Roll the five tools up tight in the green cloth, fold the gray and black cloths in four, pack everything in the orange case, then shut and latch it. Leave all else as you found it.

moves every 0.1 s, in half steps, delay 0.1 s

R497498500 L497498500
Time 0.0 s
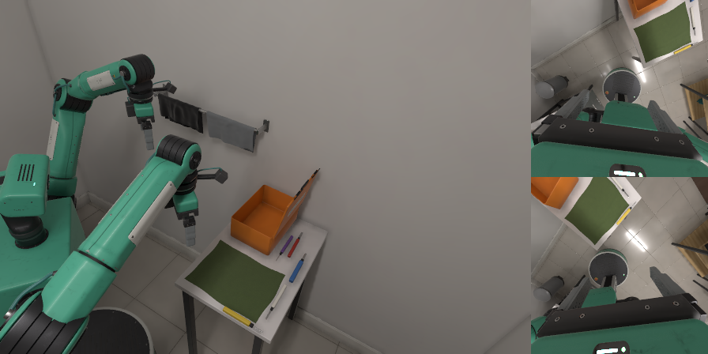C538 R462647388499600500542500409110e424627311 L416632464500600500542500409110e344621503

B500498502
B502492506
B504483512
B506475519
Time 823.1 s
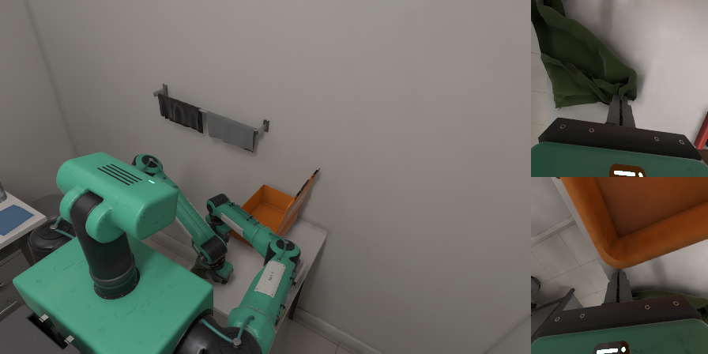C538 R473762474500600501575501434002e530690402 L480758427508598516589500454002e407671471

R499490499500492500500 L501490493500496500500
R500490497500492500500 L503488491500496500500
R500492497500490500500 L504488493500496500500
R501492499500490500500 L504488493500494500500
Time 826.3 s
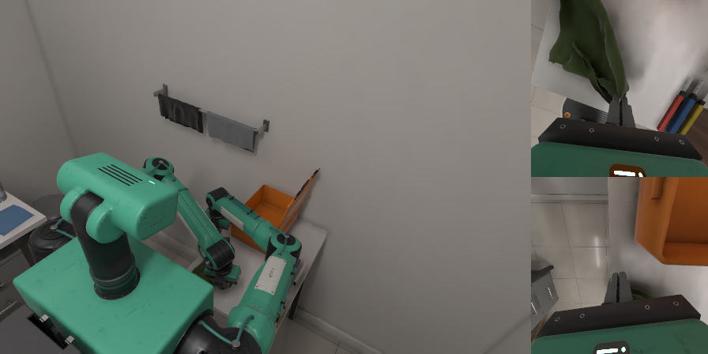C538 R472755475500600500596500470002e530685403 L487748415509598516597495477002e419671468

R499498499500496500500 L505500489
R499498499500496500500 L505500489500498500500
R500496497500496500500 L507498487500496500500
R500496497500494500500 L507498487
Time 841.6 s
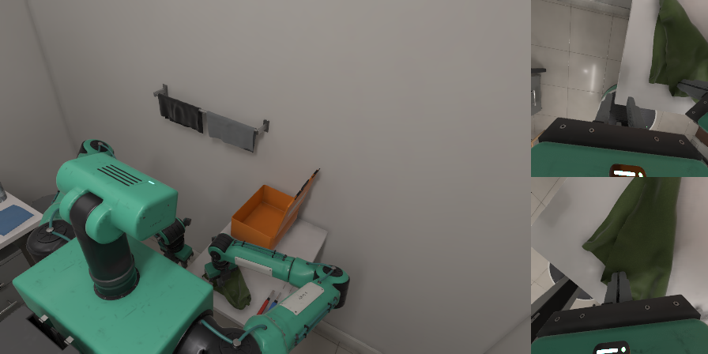C538 R482761422500600500585500553002e563690381 L444746432507599513588500453027e367660471

hold
hold
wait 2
R506480500500506500500
R510460501500512500500 L501498499499502501500
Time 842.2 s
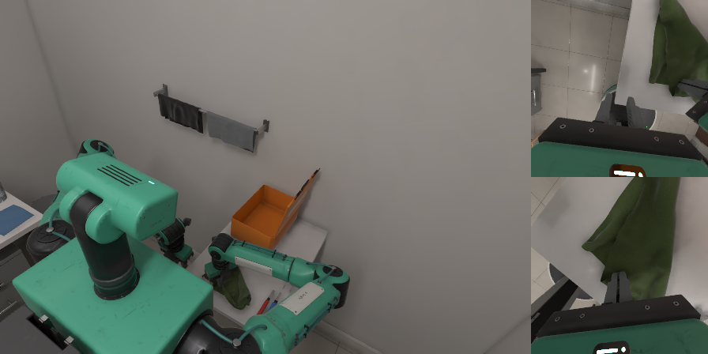C538 R482761422500600500585500553002e563690381 L444746432507599513588500453027e367660471

R513452501500516503500
R511452503500516503500
R511452503500514500500
R514454503500516500500 L503500497
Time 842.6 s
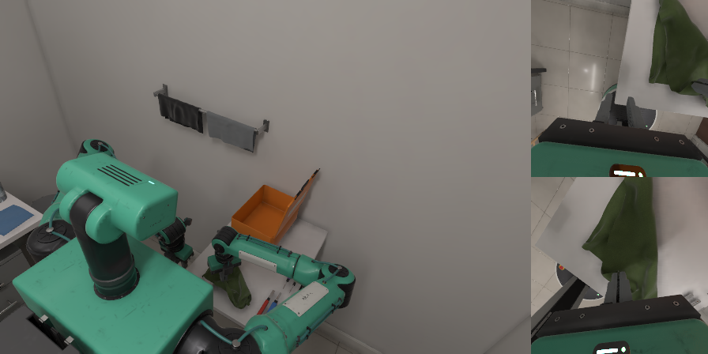C538 R485752423499600500590501544002e566686380 L444746432506599512588500453027e367660471

R520462505500518500500 L514502497
R527470509500520500500e513480493 L524502498503500500500
R529474511500522500500 L530504498
R530474512500524500500 L530504498503500500500
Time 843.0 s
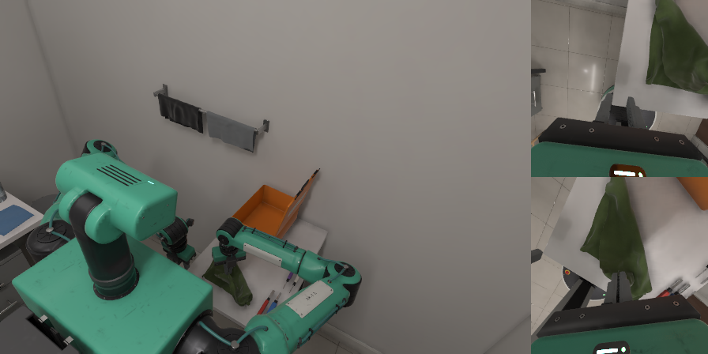C538 R489744425499600500595501531002e569681378 L447746432507599513588500453027e370661472

R529474511500524500500 L528504497503500497500
R530474509500522500500 L528504497
R530474509500522500500 L528504499501500499500e537498502
R529476511500522500500 L528504499503500500500e537502502
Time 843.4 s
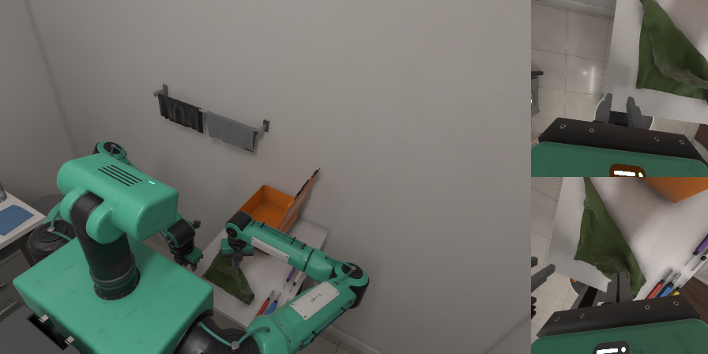C538 R496738427499600500599501514002e572679375 L453748432508599514588500453027e377662473

R530488512500522500500 L524506498e530508501
R531500513500522500500 L521508495e524510501
R530504512500524500500 L520508497e520504502
R527504512500524500500 L520506497
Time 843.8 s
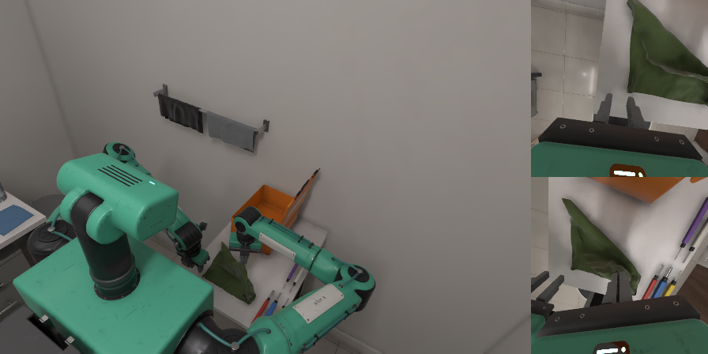C538 R502736431499600500600501496002e575677373 L459749432507599515588501453027e384663473

R530504512501522499500 L520506497
R530506512501522499500 L520508497
R530506512500522500500 L518508498
R529506514500522500500 L518508498
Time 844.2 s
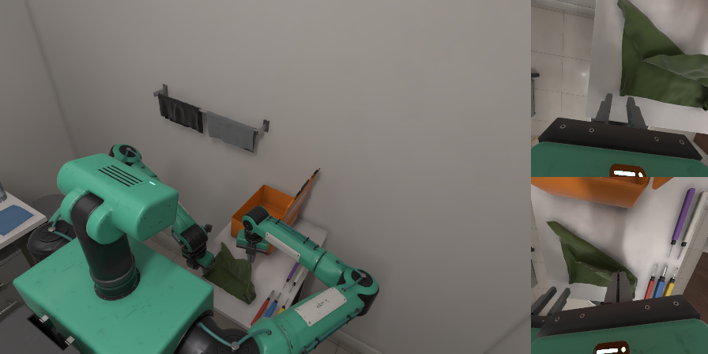C538 R509737434500600500598500479002e577678370 L464751431507599515588501453027e389664473

R529506514500522500500 L518508498
R529504511500522500500 L518506498
R517502505 L511502497
R504500501501504499500 L503500497
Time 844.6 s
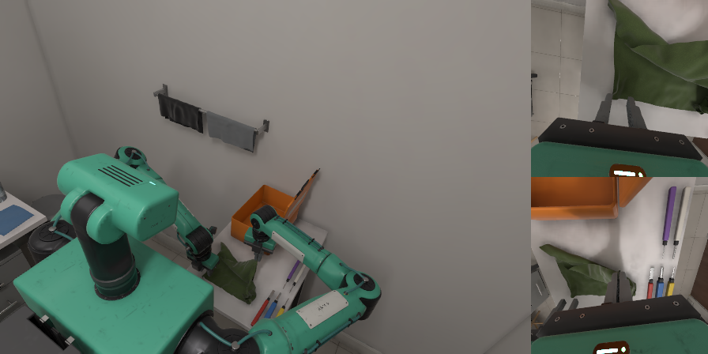C538 R516739437499600499593500463002e578679368 L468753431507599515588500453027e393666473

R499498499
R499496499500500500500e499492504
R499498499
hold
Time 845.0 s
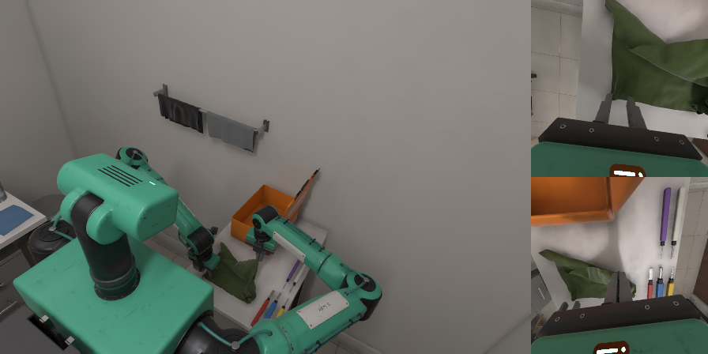C538 R516739437500600500592500461002e578678368 L468753431508599515588500453027e394666473

hold
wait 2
L497498500
R499498499
hold
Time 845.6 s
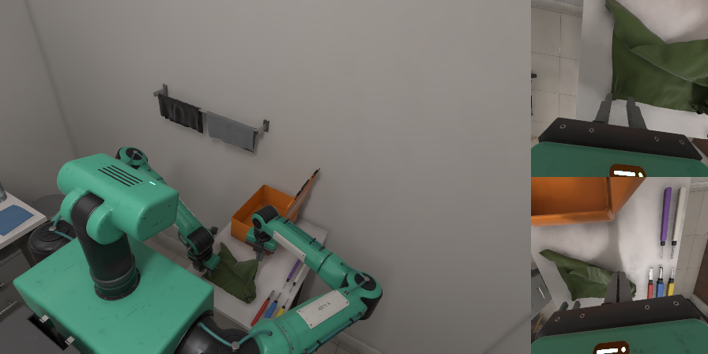C538 R516739437500600500592500461002e578678368 L468753431508599515588500453027e394666473

hold
hold
L497508500
L494518500501500499503
L493522502
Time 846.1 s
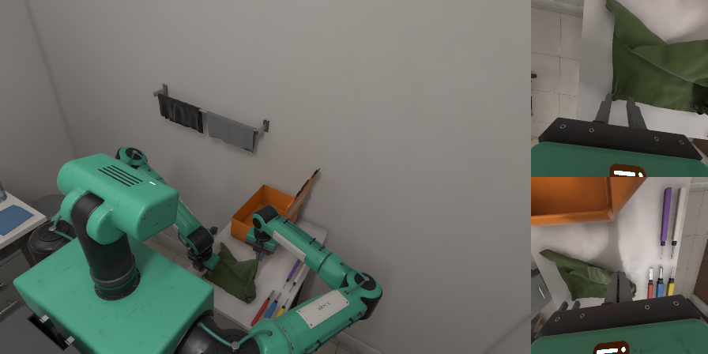C538 R516739437500600500592500461002e578678368 L468754432508599515588500453027e393667473

L494520503
L496520502
L496518502
L497510500
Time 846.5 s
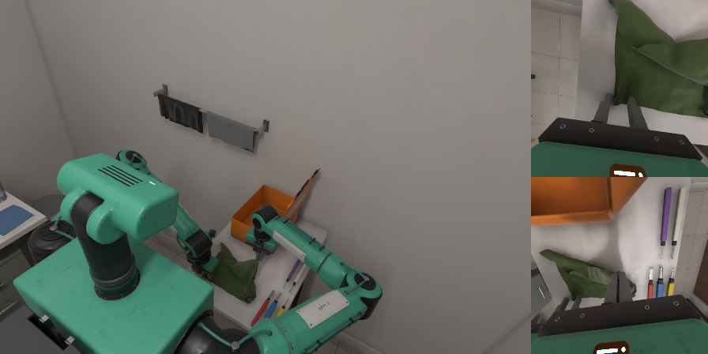C538 R516739437500600500592500461002e578678368 L467759432508598516588500453030e392670473

hold
L499500499
L499500499500500500493
L499498499
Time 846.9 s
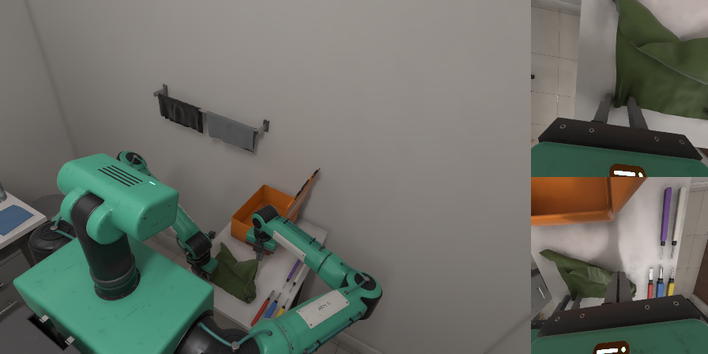C538 R516739437500600500592500461002e578678368 L466761433508598516588500453030e392671472

L499498499500500500493
hold
L500498497500500500493
hold
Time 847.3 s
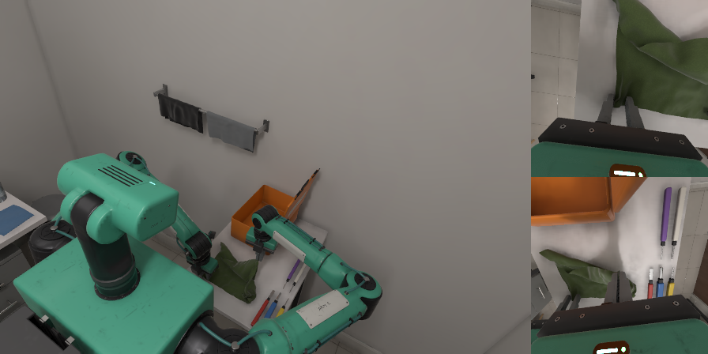C538 R516739437500600500592500461002e578678368 L466761433508598515588500453015e392671472

hold
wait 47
L499498499500500500494
hold
hold
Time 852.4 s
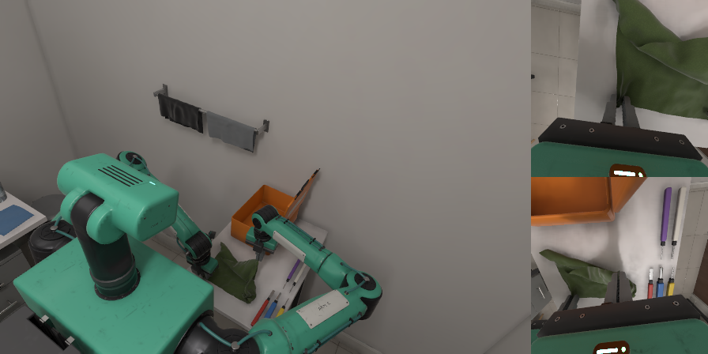C538 R516739437500600500592500461002e578678368 L466761433508599515588500453008e392671472

L499500499501500499497
hold
L499498499500500500506
hold
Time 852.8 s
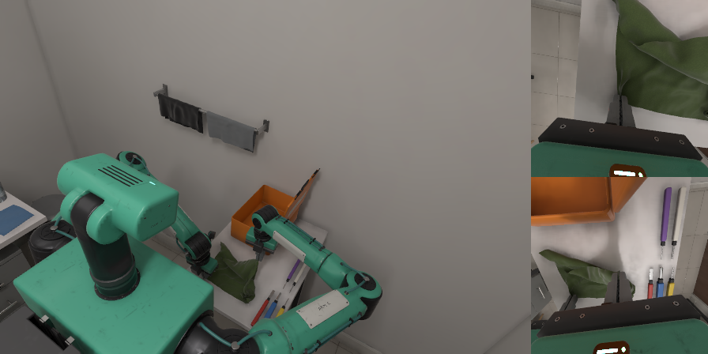C538 R516739437500600500592500461002e578678368 L466761433509598516588500453003e392671472

R499498499
L500500497500500500497
hold
L499498499
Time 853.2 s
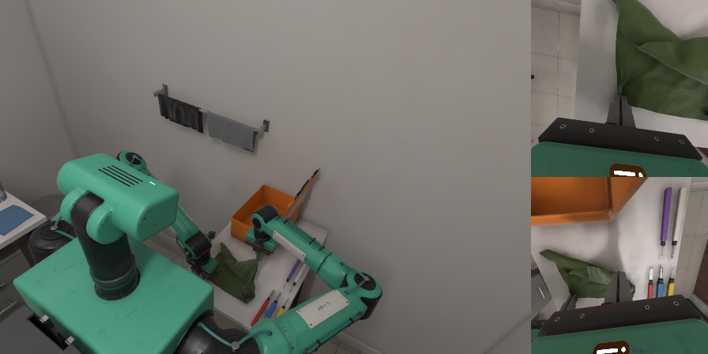C538 R516739437500600500592500461002e578678368 L466761433508598515588500453002e392671472

hold
L500498500500500500497
hold
hold
L500498497500500500504
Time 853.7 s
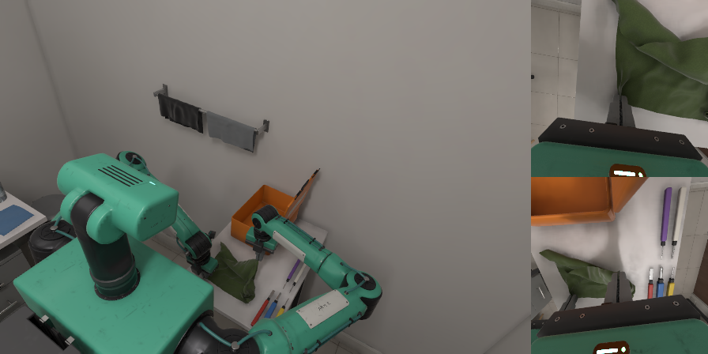C538 R516739437500600500592500461002e578678368 L466761433508598515588500453002e392671472

R501502499500502500500 L497498497500502500500
R506506500501504499500 L494496497501504501500
R507506501503506500500 L493496496501504501500
R507506501503506500500 L494496497500504500500
R506506500 L494496497500506500500
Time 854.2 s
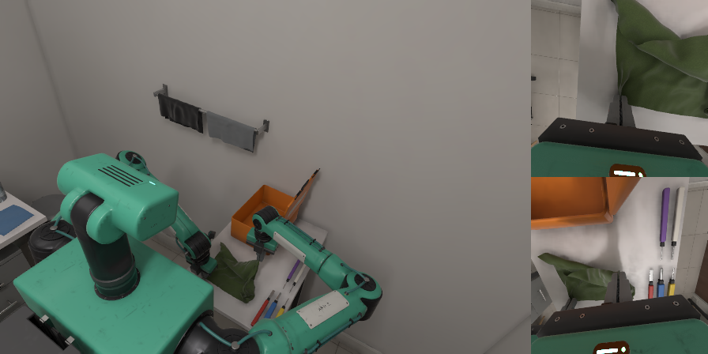C538 R517740438500600501591500459002e578679368 L466760432508598516587501451002e392670473

R506508500500504500500 L494494497
R507508501501506499500 L494494497501504501500
R507506501503506500500 L494496497501506501500
R507506501503506500500 L494496494500506500500
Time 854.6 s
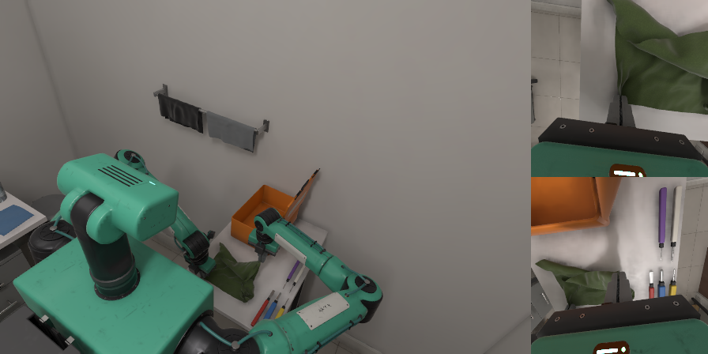C538 R519742438500600501589500455002e579680367 L465760432508598516585501448002e391669473

R507506501501506499500 L493494496500504500500
R507506501501506499500 L494494497501504501500
R506506503501506499500 L494496497501506501500
R507506501 L494496497500506500500
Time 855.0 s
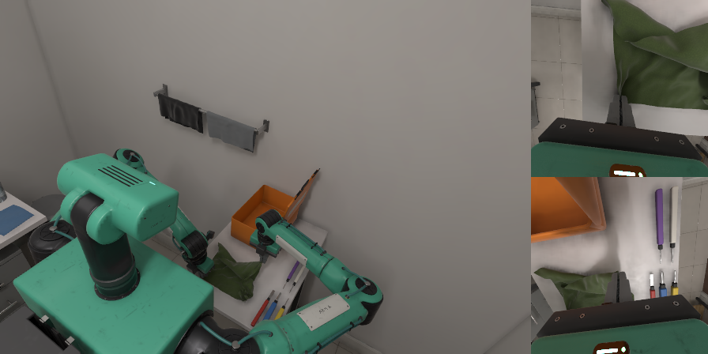C538 R521744439501600503587501451002e579681366 L463759432508598516583502445002e390668473

R506506500501504501500 L494496497500504500500
R506506500503506500500 L494496497500504503500
R507506501501506499500 L494494497500506503500
R507508501501506499500 L494494497500506500500
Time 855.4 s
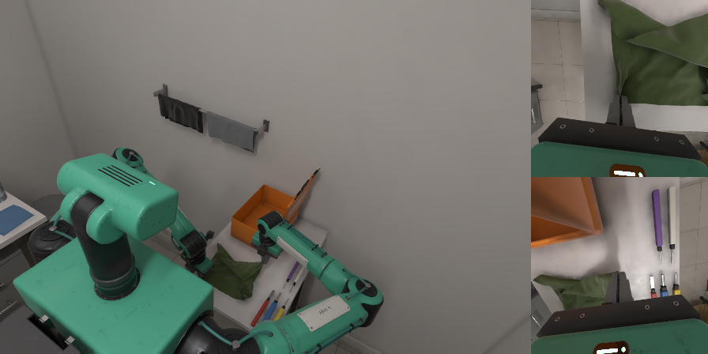C538 R522745439501600504585501448002e579682365 L462758432508598516581503441002e390667473

R504508501 L493496496500504500500
R506506500503504500500 L493496496501504501500
R507504501503506500500 L494496497501506501500
R507506501501506499500 L496496496500506500500
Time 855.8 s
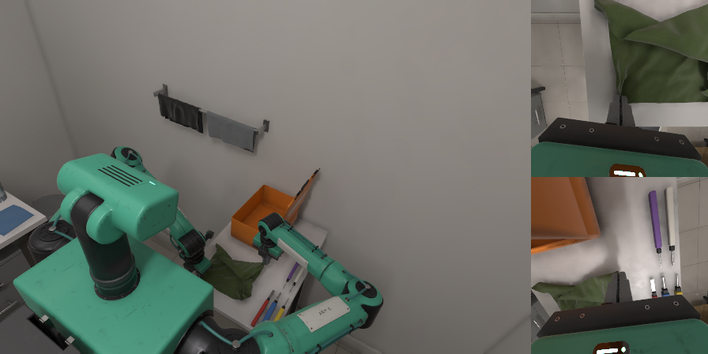C538 R524747440502600505584501445002e579683364 L461757431508598515579503438002e389666473

R507506501501506499500 L494494497500504500500
R506506503500506500500 L494494497500504500500
R507506501500506500500 L494496497501506501500
R506508500503504500500 L494496497501506501500
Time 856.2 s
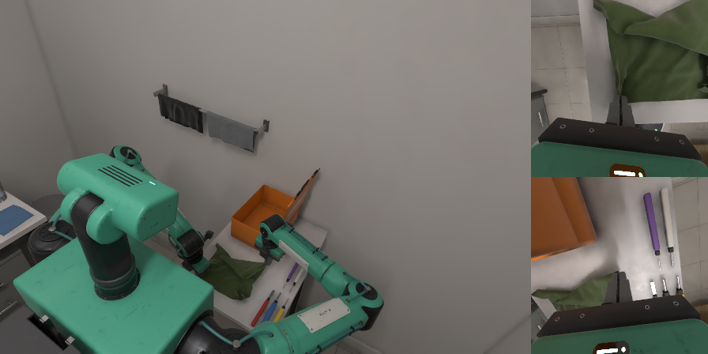C538 R526749441503600505581501441002e579684364 L460757431508598515576504435002e388665473

R506508500503504500500 L494494497500504500500
R506504500501504499500 L493496496500504500500
R507502501501504499500 L490498496501506501500
R507502498503504500500 L487498496501506501500
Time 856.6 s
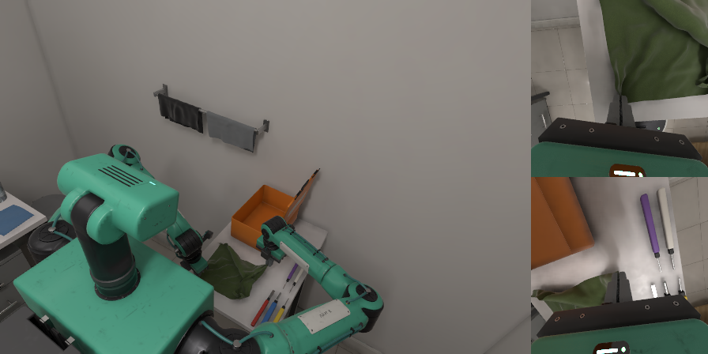C538 R527751441503600506579501439002e580684363 L459756430508598515574504432002e387665473

R508502497503504500500 L487498496500506500500
R508502497501504499500 L487500496500506500500
R507502498500504500500 L489500497501506501500
R507502498500504500500 L489498497
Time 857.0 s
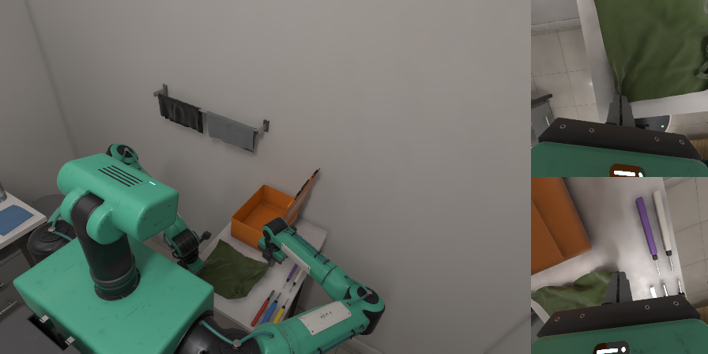C538 R529752441504600508577502436002e580685362 L456756430509598515570505429002e385664473

R507500498503504500500 L487498496499504501500
R507500498503504500500 L487498496499506501500
R507502498 L489498495501506501500
R507502498501504499500 L489498495501506501500
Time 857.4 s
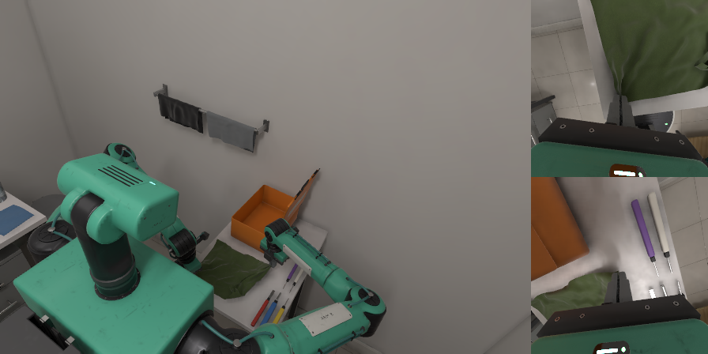C538 R531752441504600508575503434002e581685361 L454756430508599515568506426002e383663473

R507502498 L489498497500506500500
R507502498503504500500 L489498497500504500500
R507502498503504500500 L487500496501504501500
R507502498 L487500496501506501500e497492500
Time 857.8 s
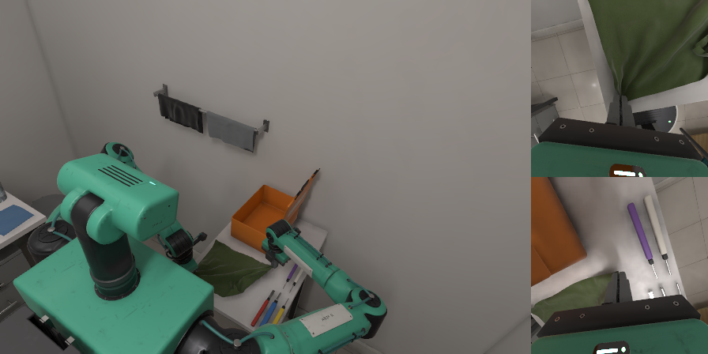C538 R532753441505599510573503432002e581686360 L451756429508599515565506424002e381663473

R508502497500504500500 L489498497500506500500
R508502497501504499500 L487498496500506500500
R507502498503504500500 L487498496501506501500
R507502498503504500500 L487498496501504501500
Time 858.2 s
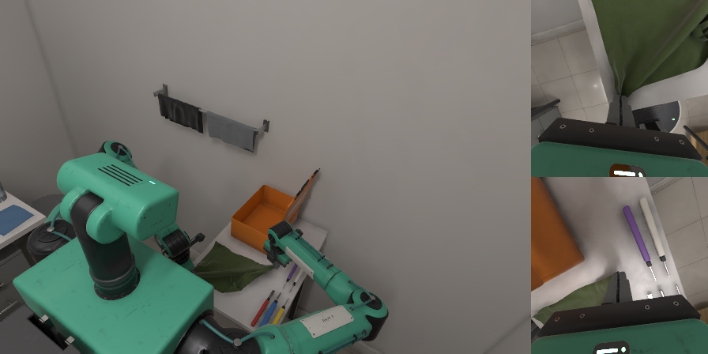C538 R534754441505599510572503430002e582686359 L449756429508598515561507421002e380662473

R507502498501504499500 L489500495501504501500
R507502498501504499500 L487500496501506501500
R507500498 L487498496499506501500
R507500498503504500500 L487498496499506501500
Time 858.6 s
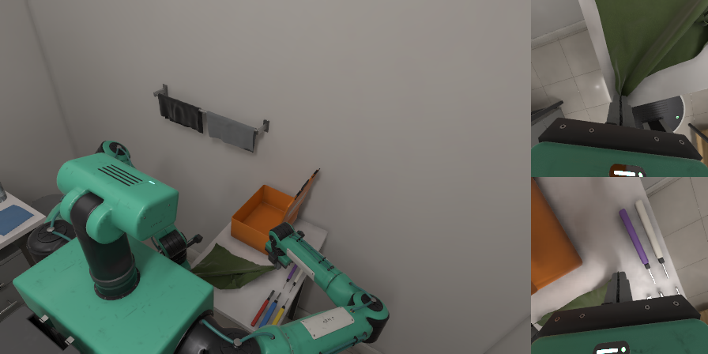C538 R536755441506599511570504428002e582686358 L447756428508598516558508419002e378661473

R507502498 L487498496
R510502498501504499500 L487498496501504501500
R510500498 L489500497501506501500
hold
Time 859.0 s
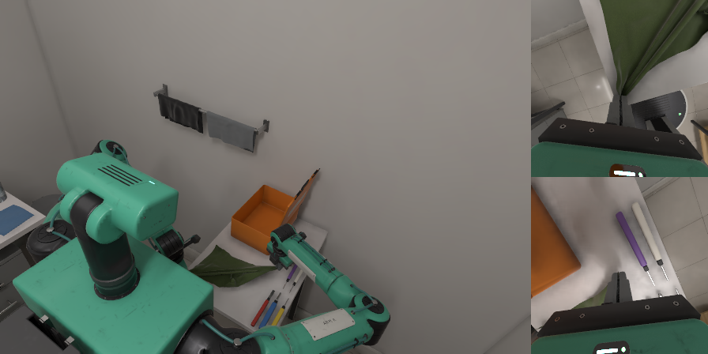C538 R537756441506599512568505427002e583687356 L444756428508598515555508417002e376661472

L497498497
hold
hold
R500510497e497500506 L500506497
R497522497 L503514500
